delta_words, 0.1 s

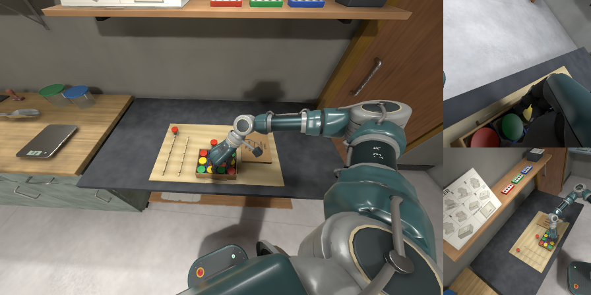R -3 549 312, 0 100 0, -88 0 -48, 24, tips 15 20 125, 15 74 125, 6 44 68, -10 41 61, -22 41 55. Base. Head -21 52. Camera 607, 0 79 61, 100 0 0

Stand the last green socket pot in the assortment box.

R left 1 up 24 away 1 tipaway 0 open 2t500499500i500503500m500500500r500500500l500500500 B500500500
